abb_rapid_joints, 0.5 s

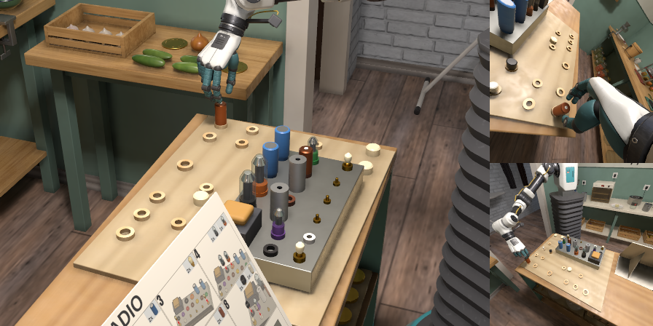R joints 15 53 65 76 -61 -46, 444 -577 98, 0 0 -100, 94 33 0, 34, tips 15 22 124, 24 71 126, 6 71 125, -10 40 66, -21 40 59. Torso joints 458. Base. Camera 1287 719 882, -48 -69 -53, -82 57 0
MoveAbsJ [15.2,52.8,64.9,75.8,-61.5,-46.1], vmax, fine, tool0;
g_MoveTo 34.0;
Set_thumb [14.6,22.2,124.0];
Set_index [23.8,71.2,125.5];
Set_middle [6.2,71.3,125.4];
Set_ring [-10.2,40.2,65.6];
Set_little [-21.3,39.6,59.0];
Set_torso [458.2];
Set_base [0.0,0.0,0.0];

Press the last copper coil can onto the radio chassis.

MoveAbsJ [21.5,48.2,55.1,73.0,-62.1,-53.6], vmax, fine, tool0;
g_MoveTo 32.2;
Set_thumb [14.6,24.3,124.5];
Set_index [23.8,68.2,125.5];
Set_middle [6.2,68.8,125.5];
Set_ring [-10.3,40.1,65.6];
Set_little [-21.0,39.6,59.1];
Set_base [-0.2,-0.2,0.0];
